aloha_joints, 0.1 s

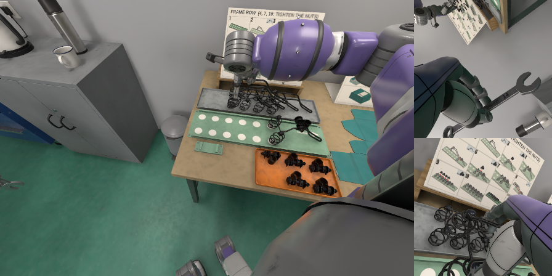R joints 101 68 -89 115 41 -100 109, 482 -390 210, 6 -11 -99, 44 -89 13, 83, tips 15 -2 125, 24 101 125, 6 90 125, -10 43 56. L joints -2 58 13 106 -24 31 -9, 495 345 240, 100 -1 0, 1 100 0, 7, tips 14 -37 125, 22 -59 126, 4 -59 126, -10 -41 66. Torso joints 463. Base. Head -30 55. Camera 134 -36 560, 50 -29 -82, -50 -87 0
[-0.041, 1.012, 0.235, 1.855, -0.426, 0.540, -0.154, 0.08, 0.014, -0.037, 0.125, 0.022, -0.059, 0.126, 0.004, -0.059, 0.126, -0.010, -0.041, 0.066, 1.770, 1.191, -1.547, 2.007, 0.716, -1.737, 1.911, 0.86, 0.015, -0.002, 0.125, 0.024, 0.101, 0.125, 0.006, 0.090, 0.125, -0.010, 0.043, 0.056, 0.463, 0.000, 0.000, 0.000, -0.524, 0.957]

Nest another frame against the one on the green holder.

[-0.040, 1.012, 0.234, 1.854, -0.426, 0.539, -0.154, 0.00, 0.015, -0.054, 0.119, 0.021, -0.051, 0.123, 0.004, -0.052, 0.122, -0.010, -0.041, 0.065, 1.733, 1.313, -1.558, 2.170, 0.704, -1.751, 1.962, 0.71, 0.019, 0.051, 0.117, 0.022, 0.069, 0.127, 0.005, 0.073, 0.123, -0.010, 0.043, 0.056, 0.463, 0.000, 0.000, 0.000, -0.524, 0.957]
